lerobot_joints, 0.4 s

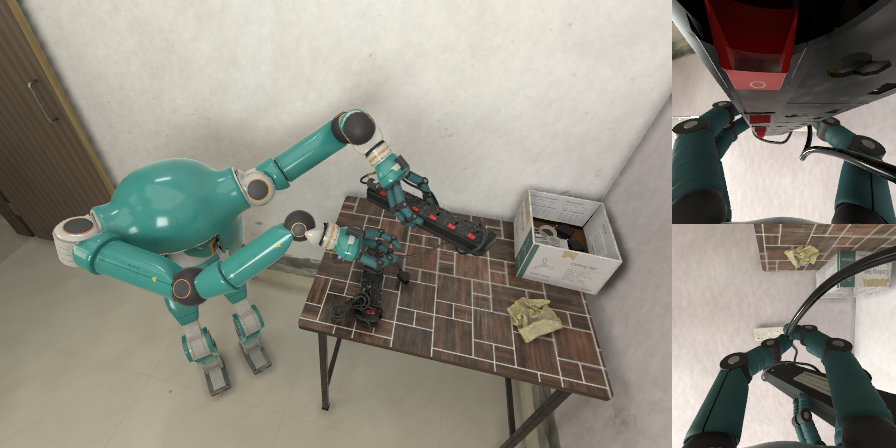R joints 117 -11 -34 59 22 -56 -60, 549 403 321, 58 74 -33, -79 62 1, 2, tips 0 1 142, 12 7 147, -12 33 147. L joints 58 116 5 103 83 -81 -42, 535 484 425, 72 31 -62, -39 92 0, 63, tips 0 36 145, 12 -44 146, -12 -45 147. Torso joints 354. Camera 977 -9 972, -63 37 -68, 51 86 0
{"right_j1.pos": 116.6, "right_j2.pos": -11.1, "right_j3.pos": -34.4, "right_j4.pos": 58.5, "right_j5.pos": 21.8, "right_j6.pos": -55.6, "right_j7.pos": -59.8, "right_grip.pos": 2, "right_thumb_x.pos": 0.0, "right_thumb_y.pos": 0.8, "right_thumb_z.pos": 141.9, "right_index_x.pos": 11.5, "right_index_y.pos": 7.5, "right_index_z.pos": 146.8, "right_middle_x.pos": -11.5, "right_middle_y.pos": 32.8, "right_middle_z.pos": 146.6, "left_j1.pos": 58.1, "left_j2.pos": 116.2, "left_j3.pos": 5.3, "left_j4.pos": 102.8, "left_j5.pos": 82.6, "left_j6.pos": -81.3, "left_j7.pos": -41.7, "left_grip.pos": 50, "left_thumb_x.pos": 0.0, "left_thumb_y.pos": 36.1, "left_thumb_z.pos": 144.9, "left_index_x.pos": 11.5, "left_index_y.pos": -43.9, "left_index_z.pos": 146.2, "left_middle_x.pos": -11.5, "left_middle_y.pos": -44.6, "left_middle_z.pos": 146.7, "t1.pos": 354.1}

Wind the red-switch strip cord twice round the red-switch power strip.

{"right_j1.pos": 116.1, "right_j2.pos": -11.1, "right_j3.pos": -34.7, "right_j4.pos": 59.6, "right_j5.pos": 21.3, "right_j6.pos": -56.2, "right_j7.pos": -59.3, "right_grip.pos": 0, "right_thumb_x.pos": 0.0, "right_thumb_y.pos": 11.5, "right_thumb_z.pos": 135.2, "right_index_x.pos": 11.5, "right_index_y.pos": -9.4, "right_index_z.pos": 139.0, "right_middle_x.pos": -11.5, "right_middle_y.pos": 32.1, "right_middle_z.pos": 146.5, "left_j1.pos": 56.6, "left_j2.pos": 113.2, "left_j3.pos": 6.3, "left_j4.pos": 97.4, "left_j5.pos": 87.6, "left_j6.pos": -75.1, "left_j7.pos": -40.5, "left_grip.pos": 38, "left_thumb_x.pos": 0.0, "left_thumb_y.pos": 7.1, "left_thumb_z.pos": 135.8, "left_index_x.pos": 11.5, "left_index_y.pos": -17.0, "left_index_z.pos": 142.1, "left_middle_x.pos": -11.5, "left_middle_y.pos": -16.8, "left_middle_z.pos": 142.5, "t1.pos": 354.2}
